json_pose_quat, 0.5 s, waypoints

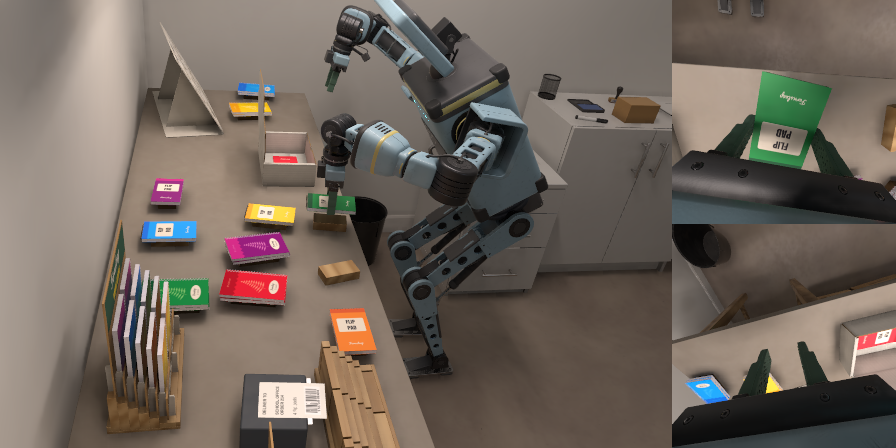R 426 -266 180, 22 0 -98, 2 100 1, 38. L 508 334 76, 0 0 -100, 15 99 0, 75. Base. Camera 807 1685 882, -19 -82 -53, -98 17 10
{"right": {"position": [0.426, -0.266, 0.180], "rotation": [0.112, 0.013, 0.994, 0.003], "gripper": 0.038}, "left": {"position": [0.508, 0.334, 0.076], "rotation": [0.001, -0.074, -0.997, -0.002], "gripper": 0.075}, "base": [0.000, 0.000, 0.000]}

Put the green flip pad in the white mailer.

{"right": {"position": [0.427, -0.266, 0.180]}, "left": {"position": [0.525, 0.240, 0.129], "rotation": [0.000, -0.275, -0.962, -0.001], "gripper": 0.065}}
